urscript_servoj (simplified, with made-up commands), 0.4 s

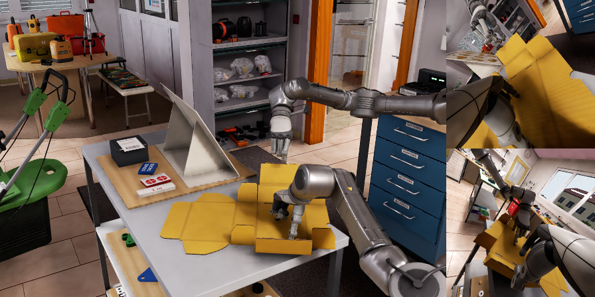R joints 54 58 -33 95 114 -74 -46, 643 -212 112, 0 24 -97, 5 97 24, 11, tips 16 30 122, 18 68 123, 7 46 78, -11 44 71. L joints 52 35 -50 111 54 -69 1, 637 19 15, 18 5 -98, -36 93 -2, 70, tips 9 9 132, 16 -108 136, 7 -47 80, -11 -43 71. Torso joints 663. Base. Camera 664 1046 692, 13 -91 -39, -99 -13 -2
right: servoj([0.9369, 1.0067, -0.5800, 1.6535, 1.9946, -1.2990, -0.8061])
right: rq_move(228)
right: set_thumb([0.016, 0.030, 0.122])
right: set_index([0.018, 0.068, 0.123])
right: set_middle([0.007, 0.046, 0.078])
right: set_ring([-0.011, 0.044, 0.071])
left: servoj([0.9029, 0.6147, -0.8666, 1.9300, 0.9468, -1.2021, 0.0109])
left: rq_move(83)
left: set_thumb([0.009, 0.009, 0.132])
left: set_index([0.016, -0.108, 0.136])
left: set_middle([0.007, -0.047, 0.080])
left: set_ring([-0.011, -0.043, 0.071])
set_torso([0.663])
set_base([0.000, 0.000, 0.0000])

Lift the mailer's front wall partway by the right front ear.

right: servoj([0.9690, 1.0479, -0.6016, 1.8416, 1.9456, -1.2854, -0.6403])
right: rq_move(226)
right: set_thumb([0.016, 0.031, 0.122])
right: set_index([0.017, 0.069, 0.123])
right: set_middle([0.007, 0.047, 0.080])
left: servoj([0.9573, 0.6334, -0.8183, 1.8887, 1.2356, -1.2357, -0.1221])
left: rq_move(95)
left: set_thumb([0.010, 0.008, 0.134])
left: set_index([0.017, -0.107, 0.136])
left: set_middle([0.007, -0.046, 0.079])
left: set_ring([-0.011, -0.044, 0.071])
set_base([0.000, 0.000, 0.0003])
